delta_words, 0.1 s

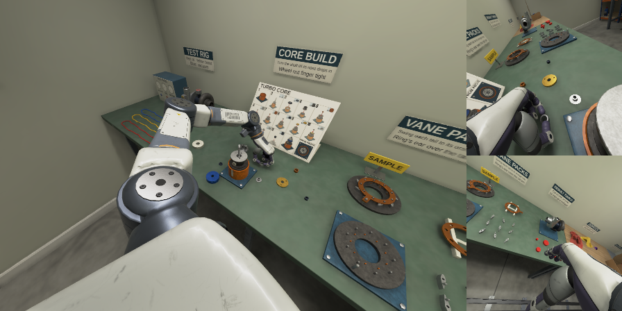R 530 250 -362, 0 100 0, 84 0 54, 96, tips 15 -12 123, 21 106 124, 4 106 125, -13 107 122, -28 104 102. L 139 551 518, -11 97 -22, -89 0 45, 6, tips 18 -31 107, 18 -60 108, 6 -44 70, -10 -40 62, -21 -39 56. Base. Head 57 43. Camera 1426, 0 69 73, 100 0 0

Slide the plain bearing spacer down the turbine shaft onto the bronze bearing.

L left 1 up 18 tipaway 0 close 6t500496497i501507497m500500497r500500497l500499498 B500500500 E499500
